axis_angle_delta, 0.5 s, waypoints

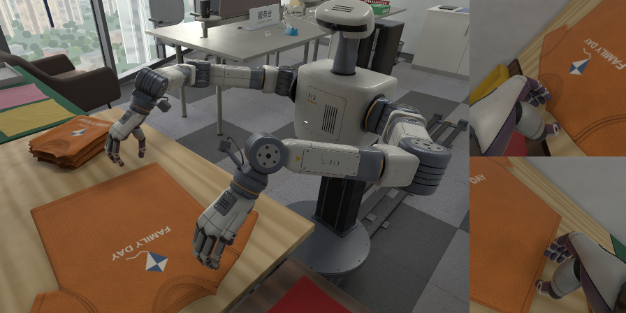R 720 -218 870, 0 -1 -100, 100 -1 0, 47, tips 15 16 124, 21 78 125, 4 78 125, -12 79 122, -27 80 109. L 724 208 870, 0 0 -100, -100 1 0, 46, tips 15 -17 125, 21 -77 125, 4 -77 125, -12 -79 122, -27 -80 109. Base. Camera 981 579 1387, -53 -65 -55, -77 63 0

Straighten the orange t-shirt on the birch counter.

right position: -0.1 0.0 -1.5; rotation: 0.57 0.25 0.78 0.6; gripper: 4.7; thumb: 0.0 0.0 0.0; index: 0.0 0.0 0.0; middle: 0.0 0.0 0.0; ring: 0.0 0.0 0.0
left position: 0.0 -0.1 -1.4; rotation: -0.07 -0.21 0.97 0.6; gripper: 4.7; thumb: 0.0 0.1 0.0; index: 0.0 -0.1 0.0; middle: 0.0 -0.1 0.1; ring: 0.0 -0.1 0.0; little: 0.0 0.0 0.0
base: -0.1 0.0 0.0
